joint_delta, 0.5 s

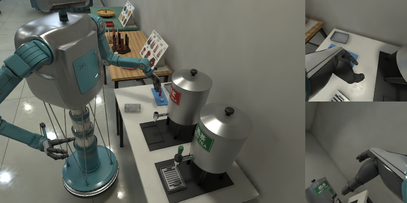R joints -43 44 -26 96 62 82 50, 220 -357 286, 90 41 13, 35 -88 32, 96, tips 15 -12 123, 21 106 124, 4 106 125. L joints -5 24 5 104 16 -68 96, 431 366 183, 45 -49 -74, -23 -87 44, 22, tips 15 -21 124, 15 -72 126, 6 -43 74. Torso joints 489. Base. Camera 705 -801 1036, -20 75 -63, 95 31 8

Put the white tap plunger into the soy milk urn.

L439430506402197699609499t500500500i500500500m500500499 B500500500
